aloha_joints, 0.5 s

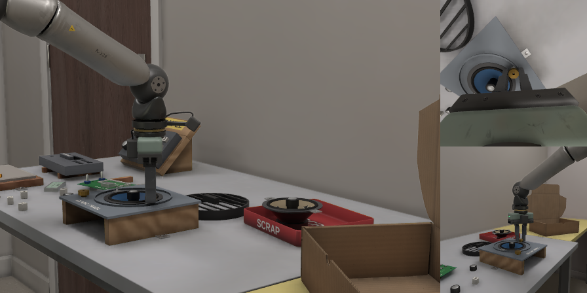R joints 44 6 40 117 -5 59 -149, 434 -42 77, 0 0 -100, -53 -85 0, 22. Torso joints 361. Camera -320 -1269 408, 60 79 -16, 80 -60 0
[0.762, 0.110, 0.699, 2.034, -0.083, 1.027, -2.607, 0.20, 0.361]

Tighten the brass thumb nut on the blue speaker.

[0.739, 0.108, 0.675, 2.034, -0.079, 1.027, -2.390, 0.00, 0.361]
